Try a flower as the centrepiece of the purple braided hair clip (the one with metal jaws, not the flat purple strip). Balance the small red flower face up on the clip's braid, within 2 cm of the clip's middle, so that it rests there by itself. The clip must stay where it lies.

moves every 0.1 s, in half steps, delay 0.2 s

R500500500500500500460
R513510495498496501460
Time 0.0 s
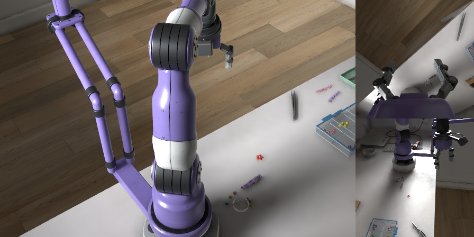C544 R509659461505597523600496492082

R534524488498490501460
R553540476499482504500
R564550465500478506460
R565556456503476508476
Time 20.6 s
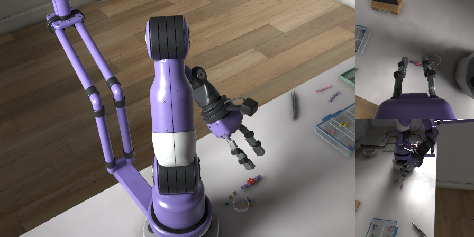C544 R531682414556575465442505418032

hold
R502500499498500501500
hold
hold
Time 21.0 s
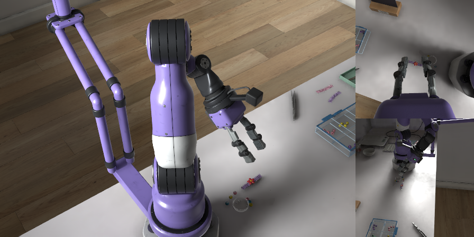C544 R531678414553576463442500419032

hold
hold
hold
hold
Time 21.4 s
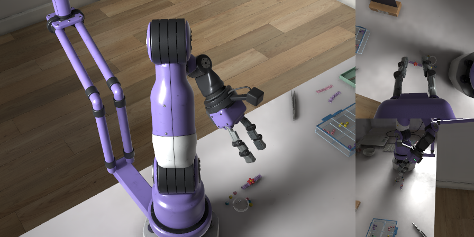C544 R531678414552576462442500419032

hold
hold
hold
hold
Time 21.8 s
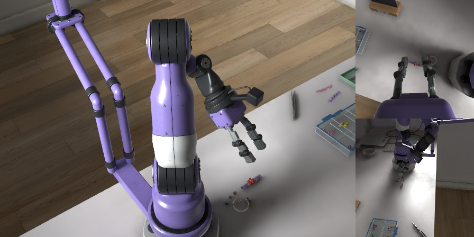C544 R531678414552576462442500419032

done
